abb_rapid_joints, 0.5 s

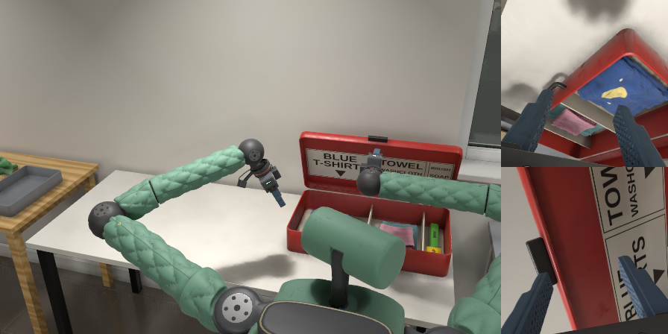R joints 109 31 -95 115 22 -82 1, 837 6 367, 100 1 -10, -10 0 -100, 65. L joints 117 72 -93 122 114 -78 -10, 629 304 280, 20 -41 -89, 88 47 -2, 59. Torso joints 457. Base. Camera -812 -110 1146, 84 30 -44, 33 -95 -3
T_ROB_R: MoveAbsJ [108.9,31.3,-94.6,115.5,21.6,-82.2,1.5], vmax, fine, tool0;
T_ROB_R: g_MoveTo 65.1;
T_ROB_L: MoveAbsJ [116.6,71.7,-93.1,121.6,114.5,-77.5,-9.6], vmax, fine, tool0;
T_ROB_L: g_MoveTo 59.5;
Set_torso [457.4];
Set_base [0.0,0.0,0.0];

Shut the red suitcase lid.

T_ROB_R: MoveAbsJ [111.7,30.1,-89.3,109.4,43.3,-81.7,-7.8], vmax, fine, tool0;
T_ROB_R: g_MoveTo 49.9;
